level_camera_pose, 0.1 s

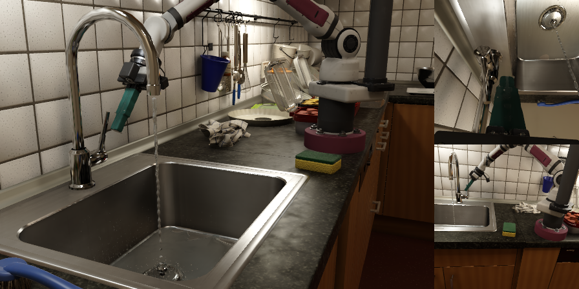R -213 179 868, -33 82 -47, 82 0 -57, 0. Camera 1164, 0 25 97, 100 0 0
R447545467467582453582500443000

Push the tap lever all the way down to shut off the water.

R445545468
